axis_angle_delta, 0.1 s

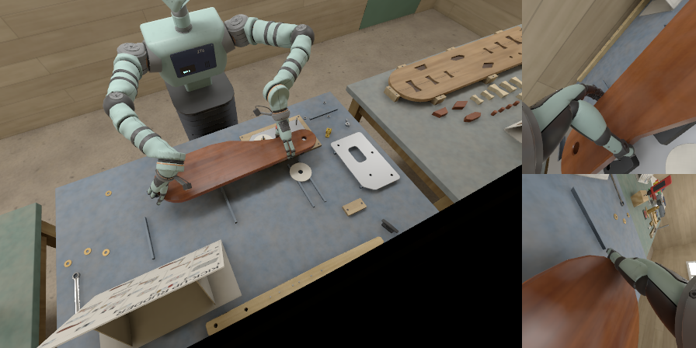R 614 -273 74, -29 17 -94, 1 -98 -18, 0, tips 53 81 67, 20 68 88, 4 70 93. L 633 180 92, 0 0 -100, -100 -1 0, 81, tips 13 10 102, 17 -96 99, 3 -97 99. Base. Camera 1134 -120 845, -48 19 -85, 41 91 -3

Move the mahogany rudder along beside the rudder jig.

right position: 0.0 0.0 0.1; rotation: -0.79 0.05 0.62 0.4; thumb: 0.1 -0.1 0.1; index: 0.0 -0.2 0.0; middle: 0.0 0.0 0.0
left position: 0.1 -0.2 0.3; rotation: 0.72 0.20 0.66 0.2; gripper: 8.0; thumb: 0.3 -2.3 0.3; index: 0.0 1.6 0.5; middle: 0.0 0.6 0.1
base: -1.1 1.5 0.0
